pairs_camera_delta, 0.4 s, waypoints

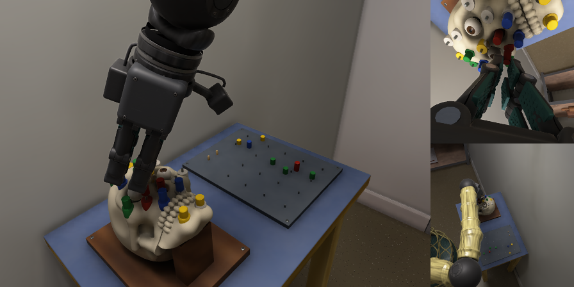R -106 34 386, -38 77 51, -2 54 -84, 10. Camera 414, -5 -84 -54

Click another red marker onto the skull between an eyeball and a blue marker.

position x=+0 y=+11 z=+6 grip=-10
